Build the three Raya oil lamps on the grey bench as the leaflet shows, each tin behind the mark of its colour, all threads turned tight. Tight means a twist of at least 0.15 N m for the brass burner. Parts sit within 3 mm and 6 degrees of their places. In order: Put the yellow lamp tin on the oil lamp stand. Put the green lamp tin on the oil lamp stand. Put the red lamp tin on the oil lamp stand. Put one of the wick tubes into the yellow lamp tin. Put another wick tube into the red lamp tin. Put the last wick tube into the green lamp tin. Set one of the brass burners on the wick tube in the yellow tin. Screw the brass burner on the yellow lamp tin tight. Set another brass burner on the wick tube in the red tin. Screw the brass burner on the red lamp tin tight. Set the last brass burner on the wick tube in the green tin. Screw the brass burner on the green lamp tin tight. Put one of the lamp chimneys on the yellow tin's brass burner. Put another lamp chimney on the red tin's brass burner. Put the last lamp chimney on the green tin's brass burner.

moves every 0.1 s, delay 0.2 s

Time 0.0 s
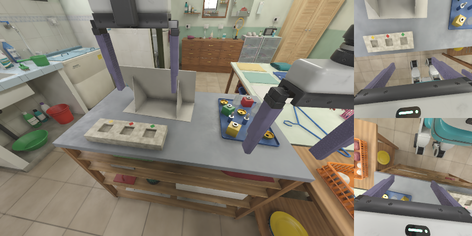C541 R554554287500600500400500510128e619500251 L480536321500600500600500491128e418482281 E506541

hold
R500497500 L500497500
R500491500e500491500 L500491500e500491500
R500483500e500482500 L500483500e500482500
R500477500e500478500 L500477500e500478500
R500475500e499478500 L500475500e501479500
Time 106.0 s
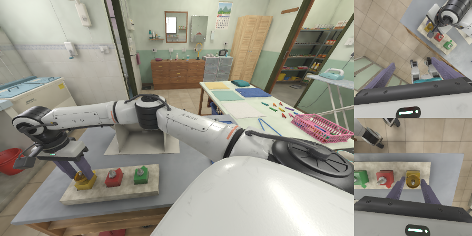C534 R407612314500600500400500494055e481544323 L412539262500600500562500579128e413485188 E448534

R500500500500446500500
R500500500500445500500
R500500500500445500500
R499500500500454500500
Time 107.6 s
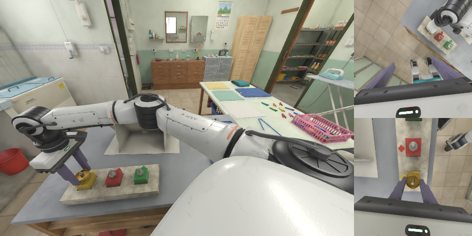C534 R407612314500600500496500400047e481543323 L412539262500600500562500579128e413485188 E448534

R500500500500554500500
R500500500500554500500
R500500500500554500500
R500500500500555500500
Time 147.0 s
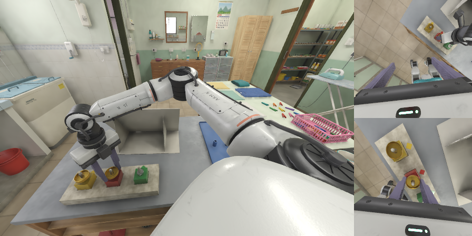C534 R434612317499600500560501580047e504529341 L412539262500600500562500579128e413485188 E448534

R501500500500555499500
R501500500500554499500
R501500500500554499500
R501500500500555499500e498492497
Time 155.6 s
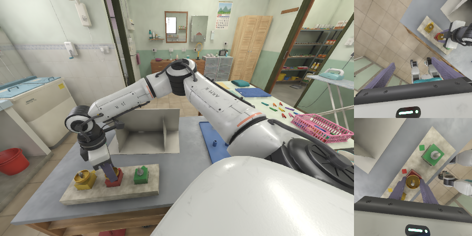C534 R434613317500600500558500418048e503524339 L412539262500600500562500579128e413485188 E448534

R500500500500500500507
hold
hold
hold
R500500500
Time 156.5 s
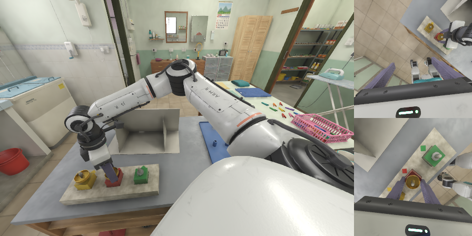C534 R435613317500600500566500425055e503524339 L412539262500600500562500579128e413485188 E448534

R500500500500446500500
R500500500500447500500
R500500500500447500500e501502501
R500500501500447500500
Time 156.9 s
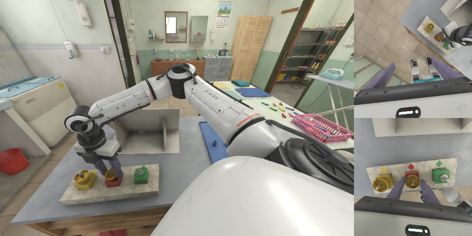C534 R435613317500600500600500494055e503527340 L412539262500600500562500579128e413485188 E448534

R500500500500446500500
R500500500500446500500
R500500500500447500500
R500500500500447500500
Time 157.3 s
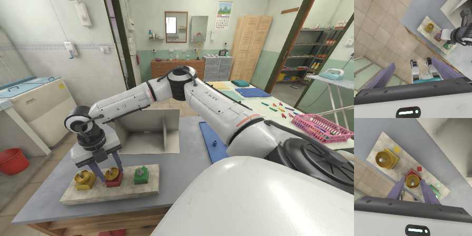C534 R435613317500600500573500569055e504529340 L412539262500600500562500579128e413485188 E448534

R500500500499446500500e502502501
R500500500499446500500
R500500500500447501500
R500500500500447501500
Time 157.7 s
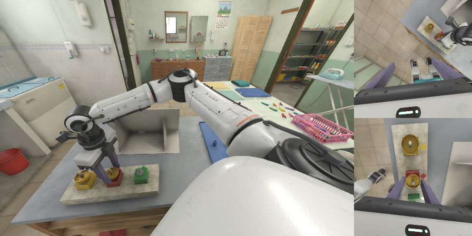C534 R435613317500600500500500600055e504530341 L412539261500600500562500579128e413485188 E448534

R500500500500447500500
R500500500500447500500e500500500
R500501500500446500500
R500500500500446500500
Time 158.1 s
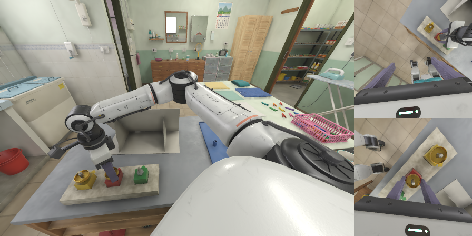C534 R435613317500600500428500569055e505532341 L412539262500600500562500579128e413485188 E448534

R500500500500455500500
R500500500500476500500
R500500500
hold
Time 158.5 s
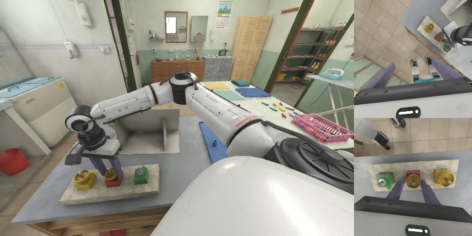C534 R435613317500600500400500506055e505533341 L412539262500600500562500579128e413485188 E448534

R500500500500500500484
hold
hold
hold
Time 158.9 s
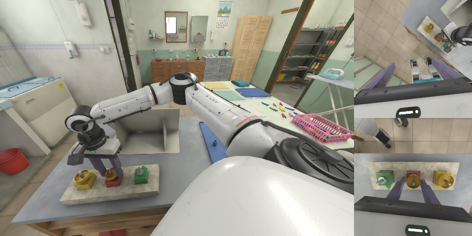C534 R435613317500600500400500504052e505533341 L412539262500600500562500579128e413485188 E448534

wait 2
R500500500500520500500
R500500500500541500500
R500500500500548499500
R500500500500548499500e497495498
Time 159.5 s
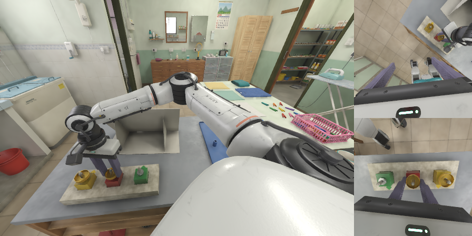C534 R435613317500600500401500516047e505533341 L412539262500600500562500579128e413485188 E448534

R500500500501548500500
R500500500501548500500
R500500501501548500500
R500500501500546500500
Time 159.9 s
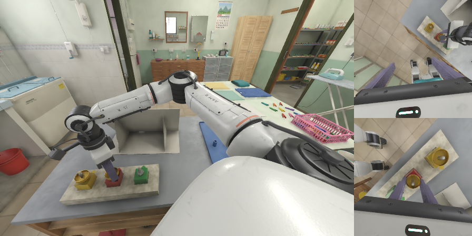C534 R435613317500600500437500578047e504532341 L412539262500600500562500579128e413485188 E448534

R500500501500537500500
R500500501501528500500
R501500501501524500500e500493499
R501500502501521499500
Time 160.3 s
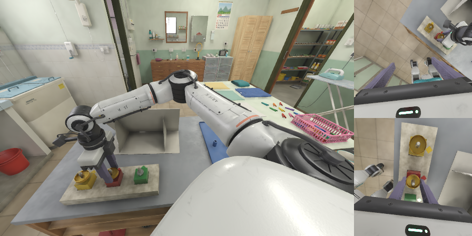C534 R434613317500600499497501600047e504531341 L412539262500600500562500579128e413485188 E448534

R500500502501514499500
hold
hold
hold
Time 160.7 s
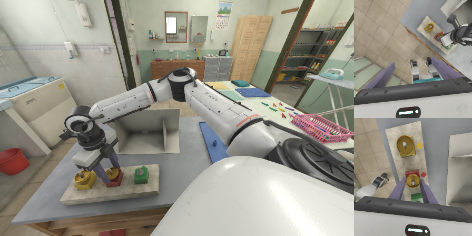C534 R434613317500600500525500597048e504530340 L412539262500600500562500579128e413485188 E448534

R500500502500510500500
R500500502500518500500
R500500502501514500500
hold
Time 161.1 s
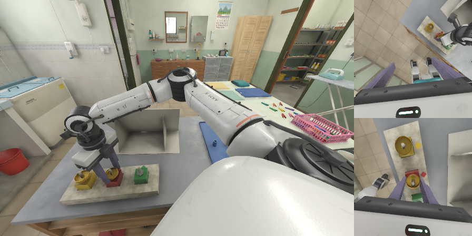C534 R434613317500600499531500595048e504530340 L412539262500600500562500579128e413485188 E448534

hold
R501500502501510500500
R501500502501517500500
R500500502500513500500
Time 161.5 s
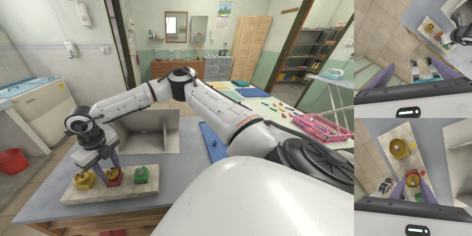C534 R434613317500600500543500590047e504529340 L412539262500600500562500579128e413485188 E448534

hold
hold
R500501502501501500516
hold
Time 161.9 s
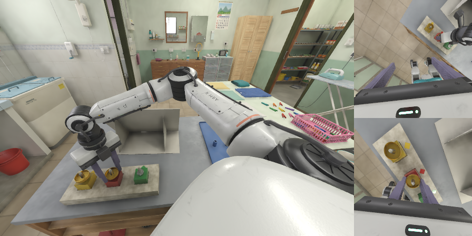C534 R434613317500600499557501582048e504529341 L412539262500600500562500579128e413485188 E448534

hold
hold
hold
R500500500
hold
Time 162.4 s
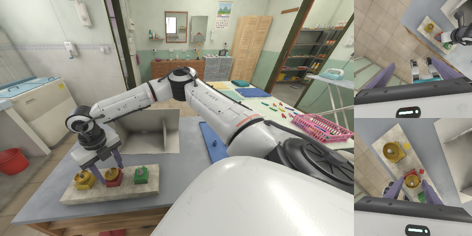C534 R434614317500600500557500582064e504529340 L412539262500600500562500579128e413485187 E448534

hold
hold
R500491500
R502482500500500500497
R510473501
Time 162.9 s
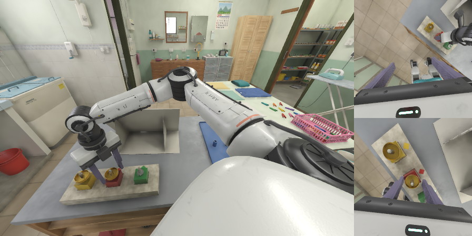C534 R434614317500600500557500582064e504529340 L412539262500600500562500579128e413485188 E448534

R522471502
R537481505500499499500
R548495506500498499500
R553502507500498499500
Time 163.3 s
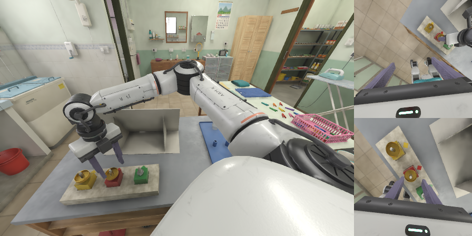C534 R439603317499600500557500582061e510524342 L412539262500600500562500579128e413485188 E448534

R555503507499498499500
R555503507
R554503507500498499500
R554504507e555507499
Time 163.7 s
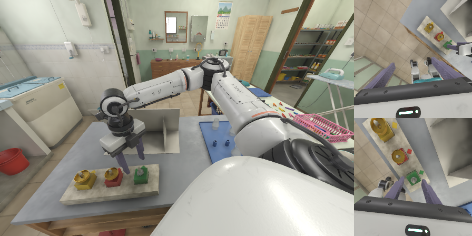C534 R461602320499600500555500584061e531524348 L412539262500600500562500579128e413485188 E448534

R554504508500498499500
R554503509
R554503510500499499500
R554503510500498499500
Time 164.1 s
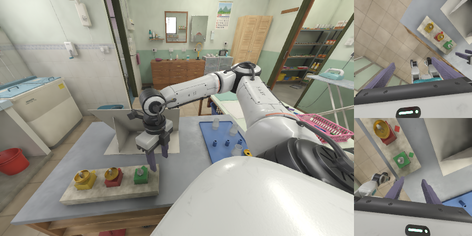C534 R485603323499600500553500585061e556528348 L412539262500600500562500579128e413485188 E448534

R554503511
R553503512500498498500
R553503513
R554504513500498499500e545530451
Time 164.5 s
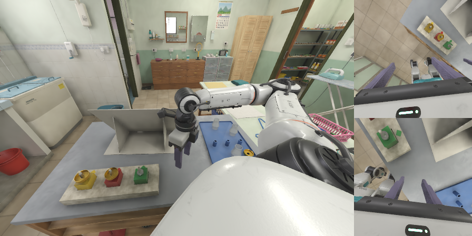C534 R508604328499600500551501586061e583539338 L412539262500600500562500579128e413485188 E448534

R554504514e538529448
R553504515500498499500e532515449
R553503516e528496451
R553503517500499498500e523485456
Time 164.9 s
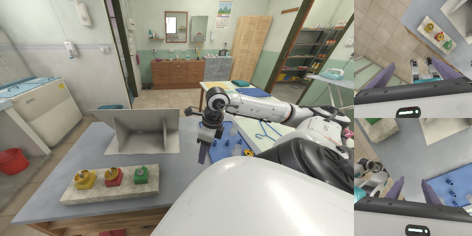C534 R531606333499600500549501587061e604552317 L412539262500600500562500579128e413485188 E448534

R553502518500498499500e516488461
R553502519500498499500e512497465
R552503519e508494472
R551503518501499499500e506486477
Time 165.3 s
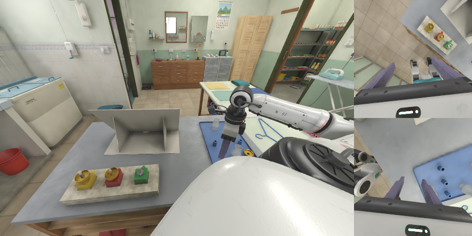C534 R554607341499600500546501589061e614550296 L412539262500600500562500579128e413485188 E448534

R551503518501498499500e504490482
R552503519501498499500e502496488
R550505518e501498493
R542515515500499499500e501502495
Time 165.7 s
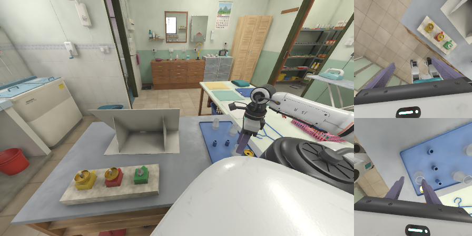C534 R576608348499600500544501590061e617547286 L412539262500600500562500579128e413485188 E448534

R532526511500499499500e500505498
R517529507e499507501
R505525503
R500515500
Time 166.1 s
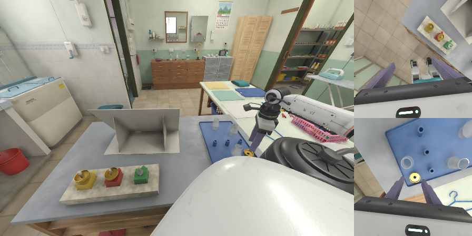C534 R595615355499600499542501591061e617547284 L412539262500600500562500579128e413485188 E448534

R500505500
hold
hold
hold
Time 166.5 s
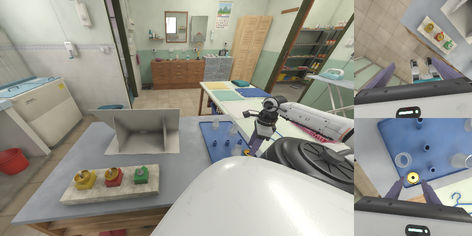C534 R596622356500600500542500591061e617549284 L412539262500600500562500579128e413485188 E448534

R499505500
R499511500
R500516500
R500518501
R500515500e499508500
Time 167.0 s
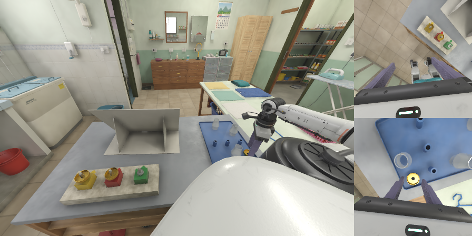C534 R596625356500600500543500591061e617549284 L412539262500600500562500579128e413485188 E448534

R500510500e499507500
R500505500e500502499
hold
hold
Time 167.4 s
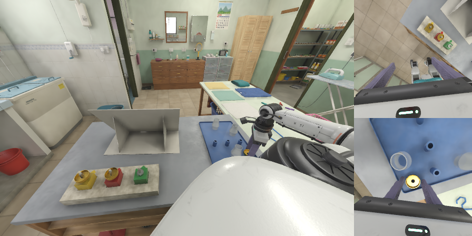C534 R596631356500600500542500591061e617551285 L412539262500600500562500579128e413485188 E448534

R500500500500500500478
hold
hold
hold
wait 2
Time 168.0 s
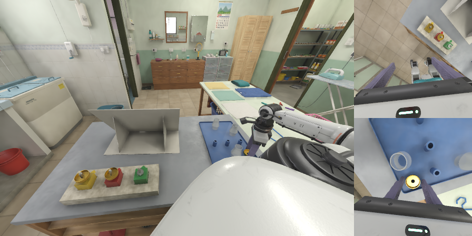C534 R596631356500600500542500591058e617551285 L412539262500600500562500579128e413485188 E448534

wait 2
R500491500
R500480500
R500467499
R497457499500499500500e501491499
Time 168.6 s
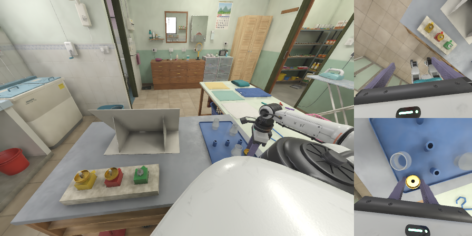C534 R596629356500600500542500591048e617551284 L412539262500600500562500579128e413485187 E448534

R486455496500497500500e501492499
R473461492500495500500e500493503
R460475489499493500500e499495509
R450488487499491500500e498497514
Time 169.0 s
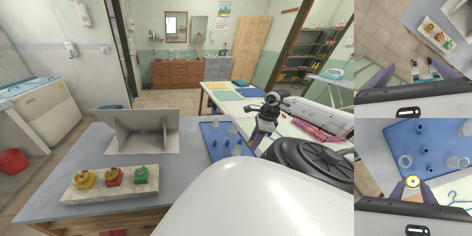C534 R594612355500600501541499591048e617547283 L412539262500600500562500579128e413485188 E448534

R446495486499490500500e497500518
R446495485499490501500
R446496485499490501500
R447496485500490501500e491500530
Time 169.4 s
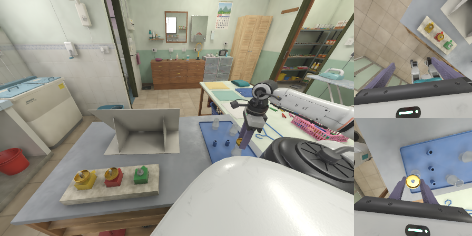C534 R574605350501600500529499596048e617545289 L412539262500600500562500579128e413485188 E448534

R446495485500490501500
R446495486500490501500
R447496486499490501500
R447496485499490501500
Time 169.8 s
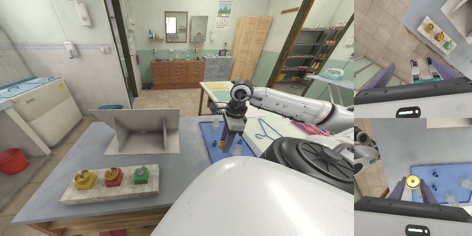C534 R550603343501600501514499599048e612544303 L412539262500600500562500579128e413485188 E448534

R446495486500490501500
R446495486500490501500
R447495485500490500500
R447496486499490500500
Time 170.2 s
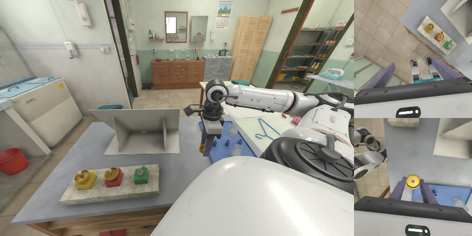C534 R526601337501600500499500600048e600541323 L412539262500600500562500579128e413485188 E448534

R446495486499490501500
R446495485500490501500e444493529
R447495485500490501500e443492523
R447495486500490501500e442493517
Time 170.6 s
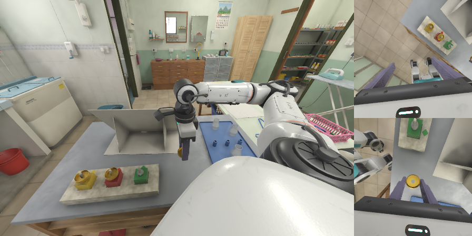C534 R503599330501600500483501599048e576539342 L412539262500600500562500579128e413485187 E448534

R447495486500490501500e441493511
R447496486500490501500e443494506
R450501487500490501500e447496501
R457508489500492501500
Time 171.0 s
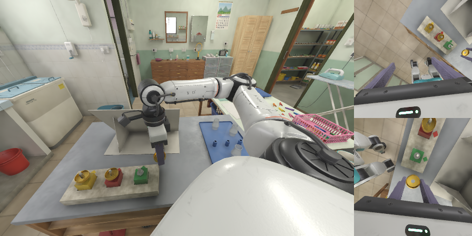C534 R480597324501600500469501595048e549536350 L412539262500600500562500579128e413485187 E448534

R474516494500495501500
R492521498
R500515500
R501506501
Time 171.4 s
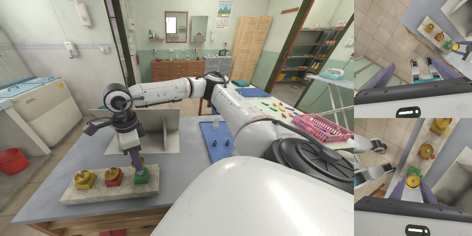C534 R462600319501600500458501591048e530535350 L412539262500600500562500579128e413485188 E448534

hold
hold
hold
hold
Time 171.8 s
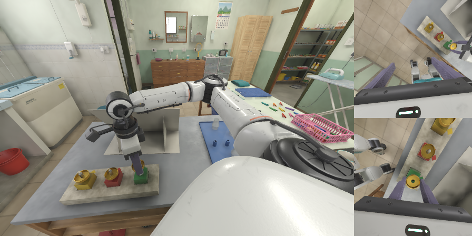C534 R462604319500600500457500591048e530537350 L412539262500600500562500579128e413485188 E448534

R500502500
R500504500
R500505500
R500505500
R500505500
